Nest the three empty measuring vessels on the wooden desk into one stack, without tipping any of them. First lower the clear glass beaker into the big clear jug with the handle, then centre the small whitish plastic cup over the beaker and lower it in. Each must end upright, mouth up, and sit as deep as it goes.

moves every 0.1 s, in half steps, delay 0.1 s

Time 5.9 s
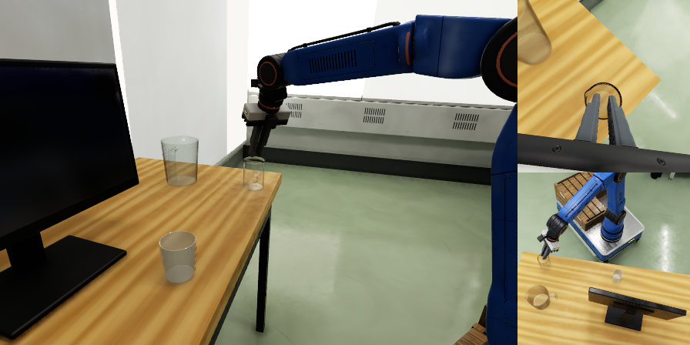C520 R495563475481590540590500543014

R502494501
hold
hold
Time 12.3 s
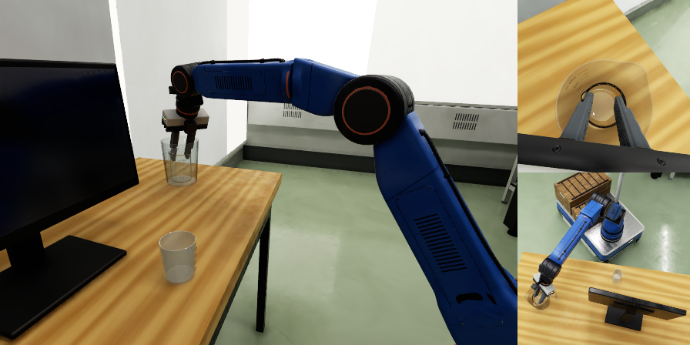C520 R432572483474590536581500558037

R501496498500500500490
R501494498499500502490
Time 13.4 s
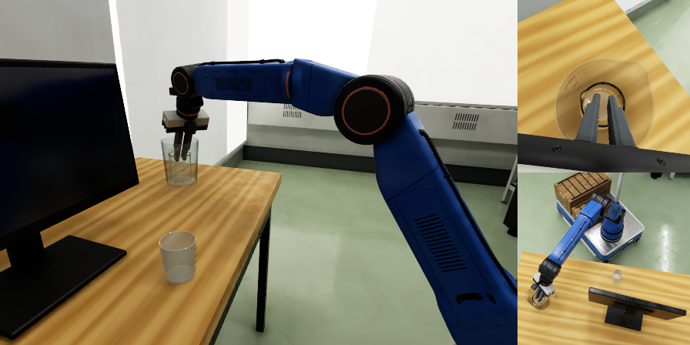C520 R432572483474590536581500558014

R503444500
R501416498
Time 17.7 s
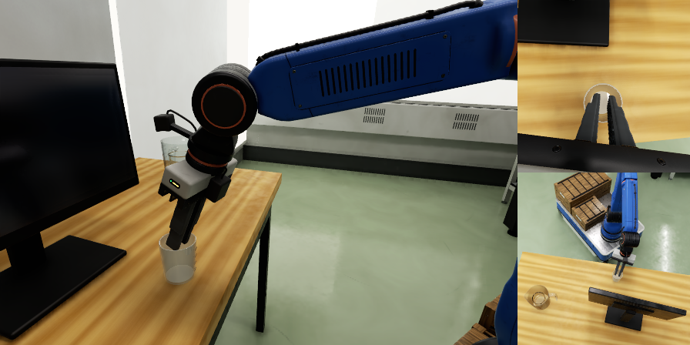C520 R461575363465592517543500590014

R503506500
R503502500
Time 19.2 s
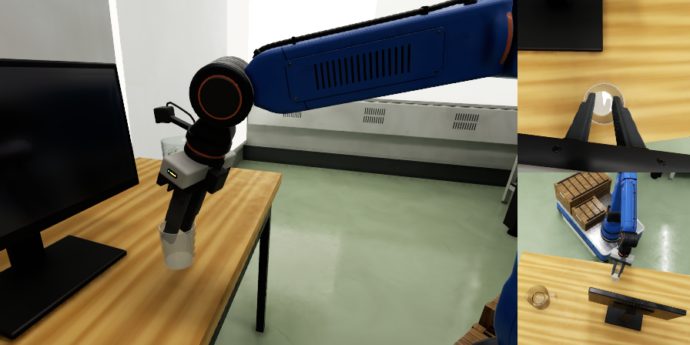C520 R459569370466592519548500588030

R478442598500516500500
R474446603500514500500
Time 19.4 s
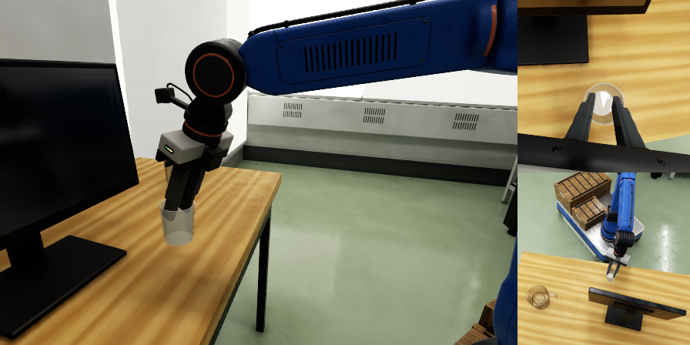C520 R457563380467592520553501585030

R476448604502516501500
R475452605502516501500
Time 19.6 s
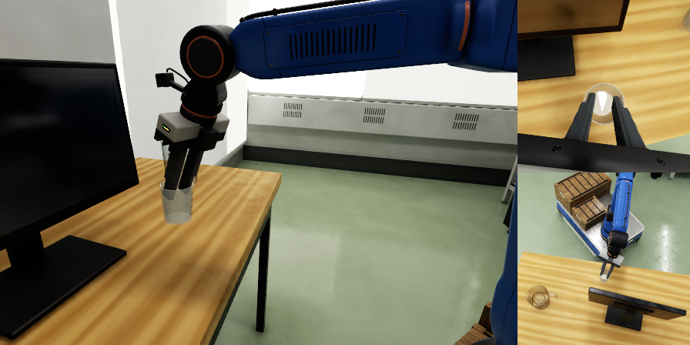C520 R455559388468592521556501583030

R475454605503516500500
R476458607503516500500
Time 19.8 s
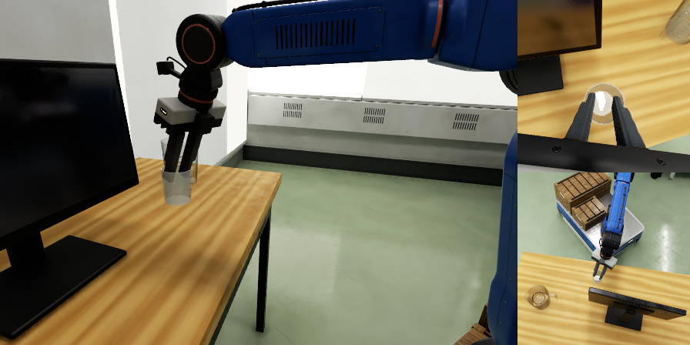C520 R451553402469592523562501579030

R475458605502516501500
R475458605502516501500
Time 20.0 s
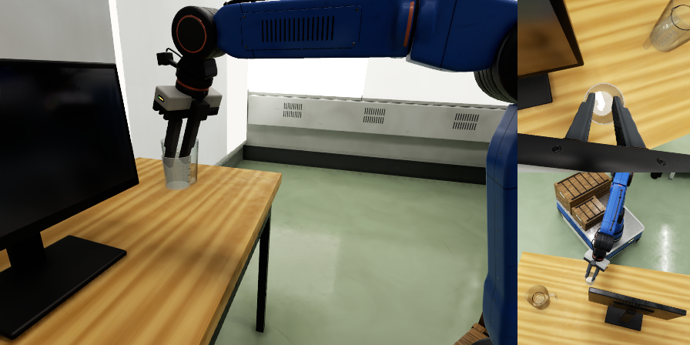C520 R449549414471592525566500575030

R475462608502516501500
R475462608502516501500
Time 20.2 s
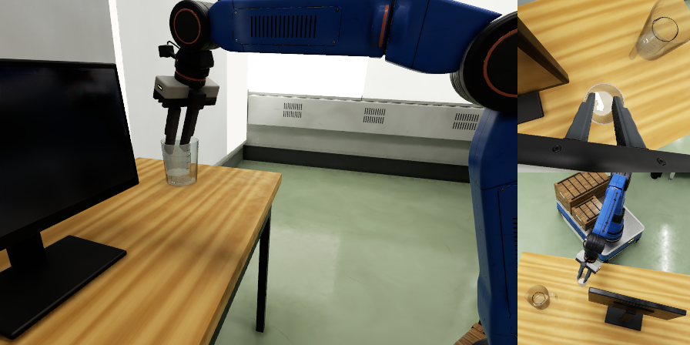C520 R446545425473593526570501571030

R475464608503516500500
R475466608503516500500
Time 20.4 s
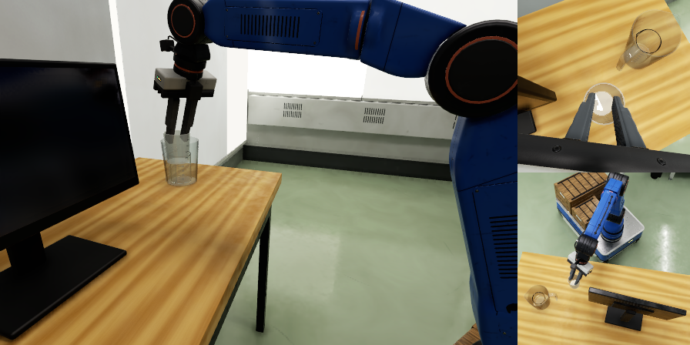C520 R444542434473592527573501568030

R474468610502516501500
R474470610502512501500
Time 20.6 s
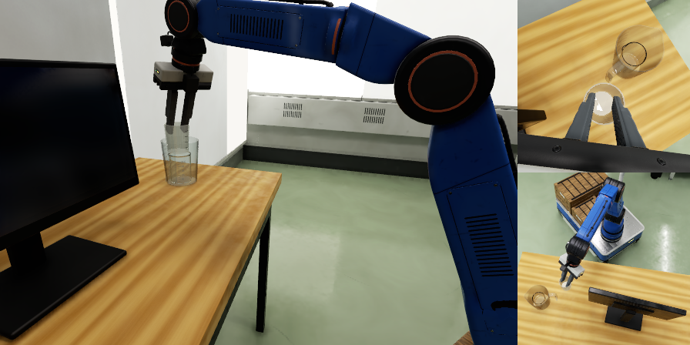C520 R441538448476593529578500562030

R472474609502508501500
R473480607
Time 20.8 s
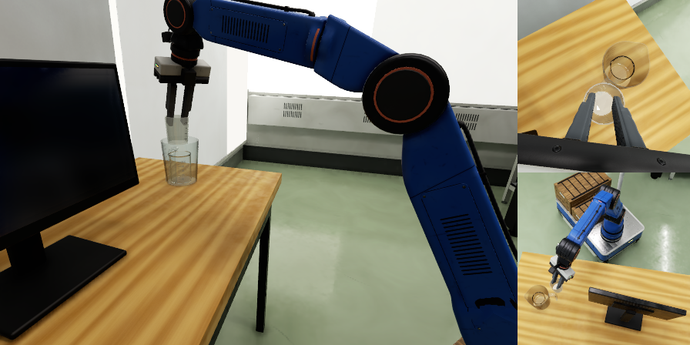C520 R438536460477593530580501559030

R474486603
R480502582
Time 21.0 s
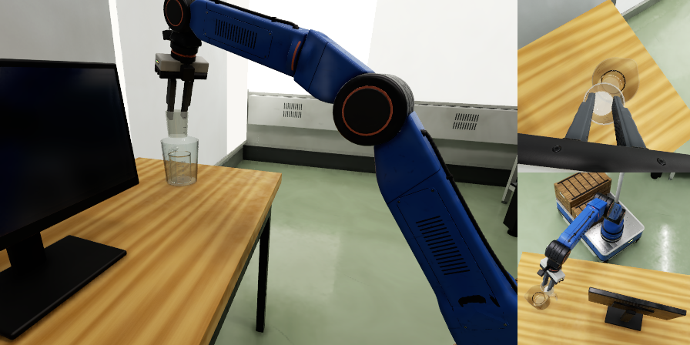C520 R435534471477593530581501558030

R485520561503500500500
R492516531
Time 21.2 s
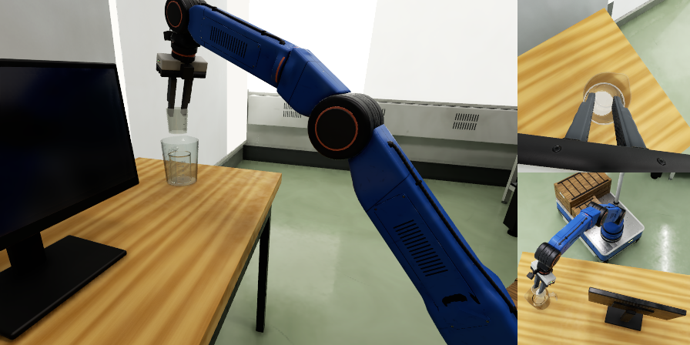C520 R433536479477592530581501559030

hold
hold
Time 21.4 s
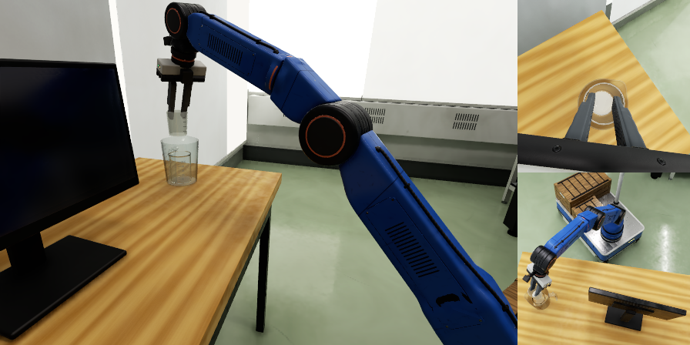C520 R432538482477592531581500559030

R503494500
hold
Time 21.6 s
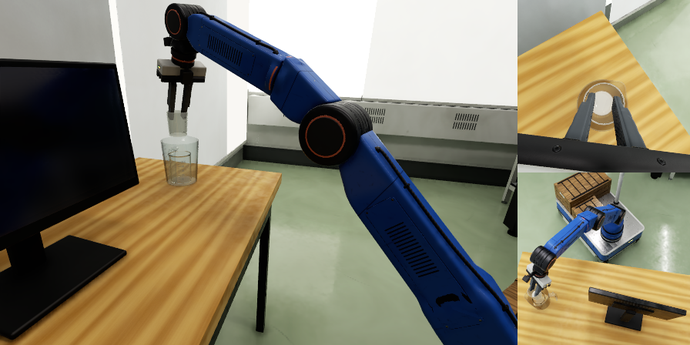C520 R432537482477592531581500558030

R503496500
R503496500
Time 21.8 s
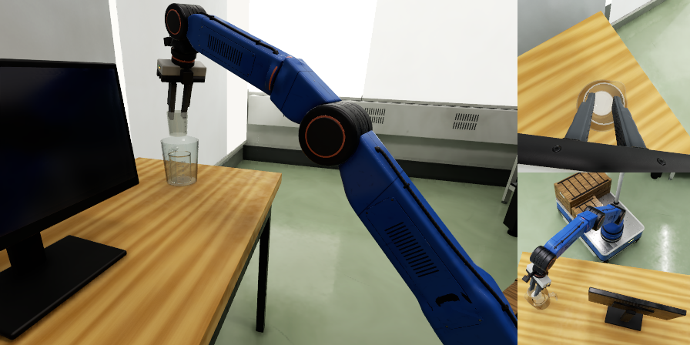C520 R432538482477592531581500558030

hold
R503510500
R503524500
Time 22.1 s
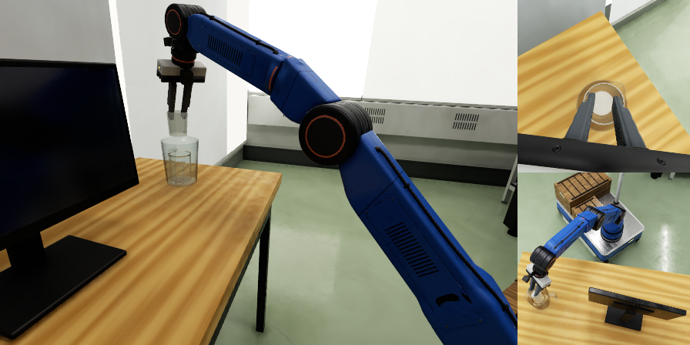C520 R432538482477592531581500559030

R504540498
R504550498
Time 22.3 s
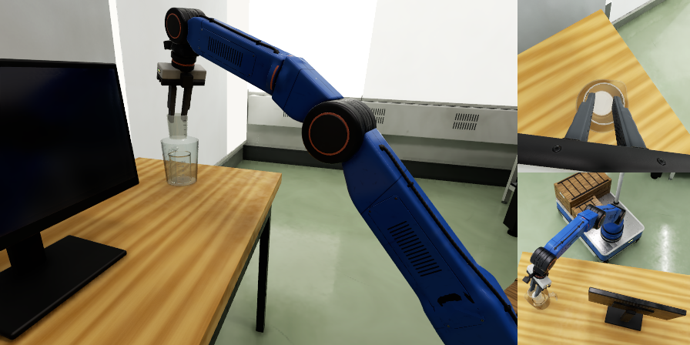C520 R432542482478592531581500559030

R504560498
R503564500
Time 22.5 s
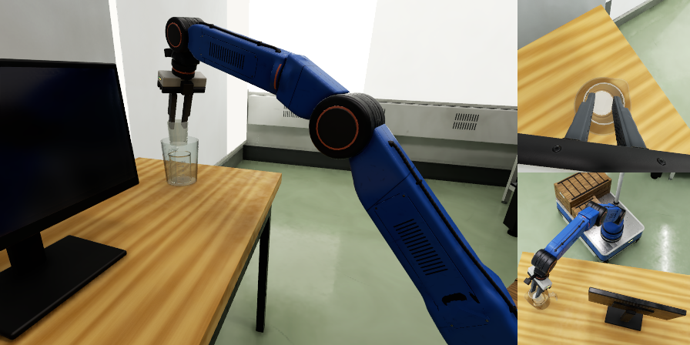C520 R432548482478592531581500558030

R503560500
R504548498
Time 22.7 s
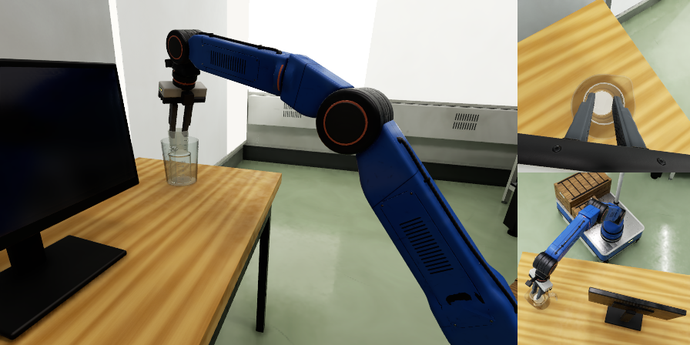C520 R432556482478592531581500559030

R504536498
R503526500
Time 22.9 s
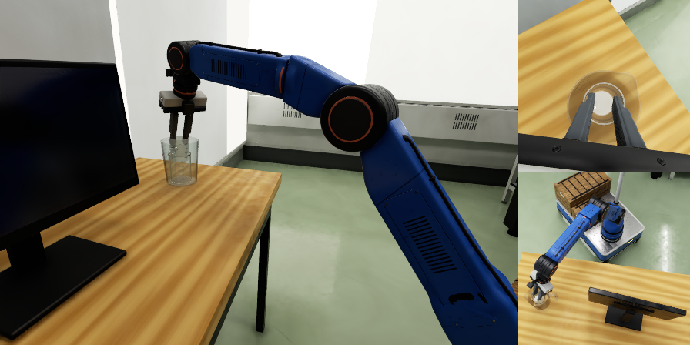C520 R432560482477592532581500559030

R503512500
hold
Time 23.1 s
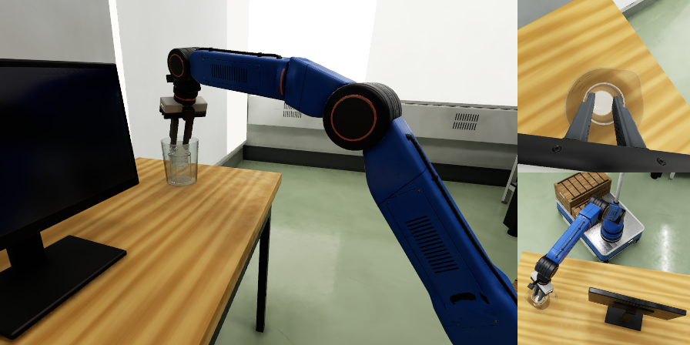C520 R432564482477592531581500559030

hold
hold
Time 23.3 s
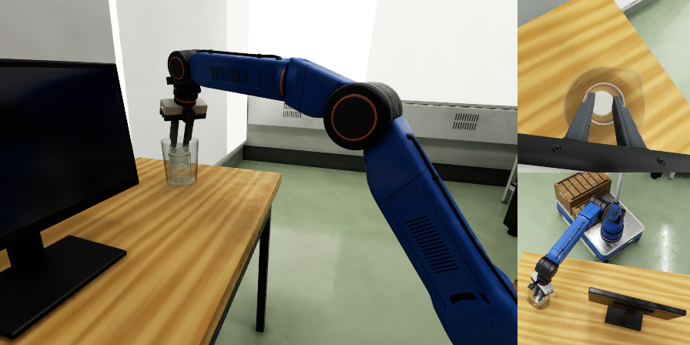C520 R432564482477592532581500559030

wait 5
R501496498
R501500498
R503504500
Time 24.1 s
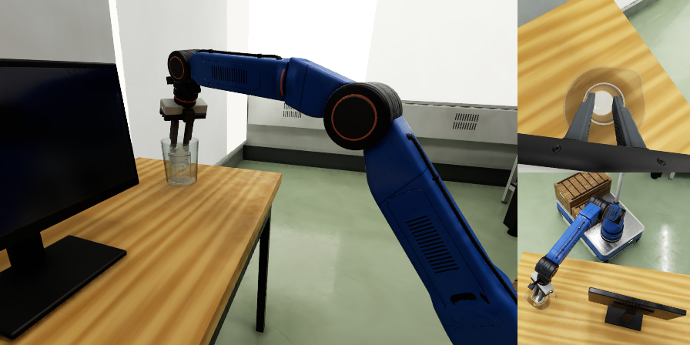C520 R432564482477592532581500559030

R504506498
R504504498
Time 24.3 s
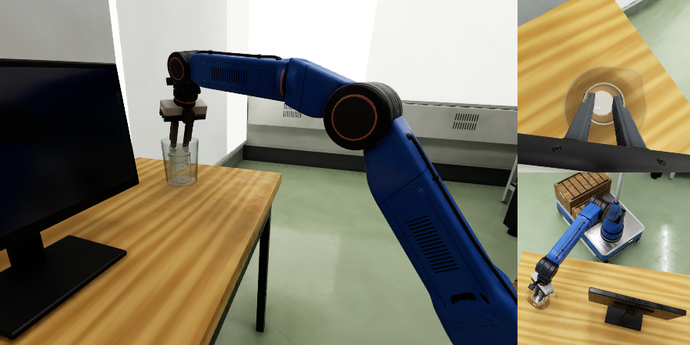C520 R432565482477592532581500559030

R503506500
R502506501
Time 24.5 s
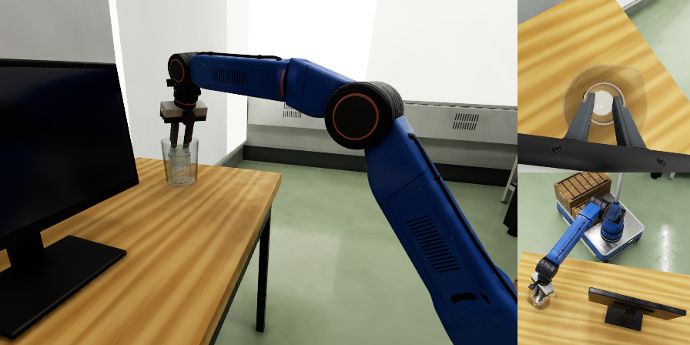C520 R432566482477592532581500559030

R501494498
R501494498
